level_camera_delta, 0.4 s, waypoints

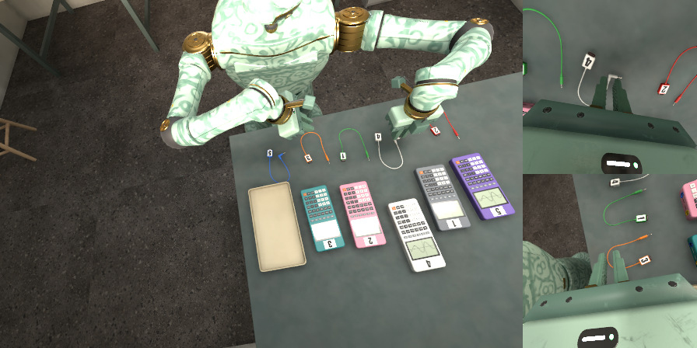R 47 608 385, 57 81 17, 13 11 -99, 12. L 305 663 365, 1 100 1, 98 -1 18, 12. Camera 1481, -13 92 37, 99 14 0

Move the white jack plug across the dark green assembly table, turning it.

R500500500 L503507488500499500500
